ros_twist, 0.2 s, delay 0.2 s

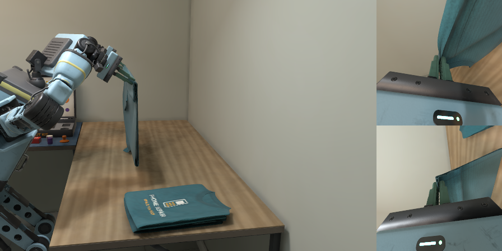R 534 -315 1251, 84 0 -54, -54 0 -84, 4. L 533 314 1253, 84 1 -54, -54 0 -84, 5. Base. Camera 435 -1766 1425, 22 95 -24, 98 -22 3

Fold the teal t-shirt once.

right_twist: {linear: {x: 0.069, y: -0.002, z: -0.069}, angular: {x: 0.01, y: 0.03, z: 0.01}}
right_gripper: {position: 0.002}
left_twist: {linear: {x: 0.070, y: 0.001, z: -0.068}, angular: {x: -0.01, y: 0.05, z: 0.01}}
left_gripper: {position: 0.000}
cmd_vel: {linear: {x: 0.000, y: 0.000}, angular: {z: 0.00}}
